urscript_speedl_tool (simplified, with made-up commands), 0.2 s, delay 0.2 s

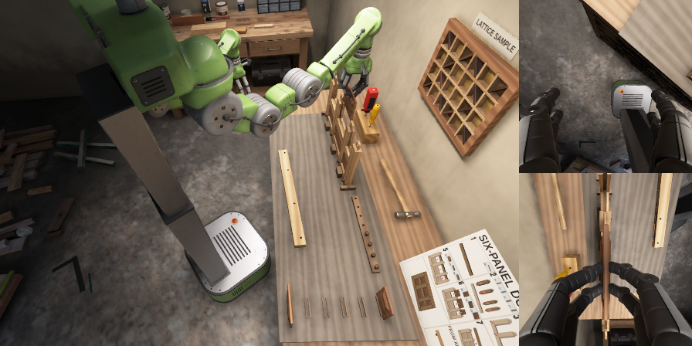R 317 631 886, -2 100 -1, -100 -2 -3, 2, tips 18 -8 146, 18 10 147, -18 9 147, -18 -9 146. L -163 759 1134, 0 100 0, 58 0 -81, 126, tips 18 74 147, 18 -74 147, -18 -74 147, -18 74 147. Base. Camera 989, -6 78 62, 100 8 0

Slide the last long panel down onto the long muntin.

right: speedl(in_tool([-0.004, 0.001, 0.122, 0.00, 0.00, 0.00]), a=5)
right: rq_move(255)
right: set_thumb([0.000, 0.000, 0.000])
right: set_index([0.000, 0.000, 0.000])
right: set_middle([0.000, 0.000, 0.000])
right: set_ring([0.000, 0.000, 0.000])
left: speedl(in_tool([0.000, 0.000, 0.000, 0.00, 0.00, 0.00]), a=5)
left: rq_move(0)
left: set_thumb([0.000, 0.000, 0.000])
left: set_index([0.000, 0.000, 0.000])
left: set_middle([0.000, 0.000, 0.000])
left: set_ring([0.000, 0.000, 0.000])
set_base([0.000, 0.000, 0.00])
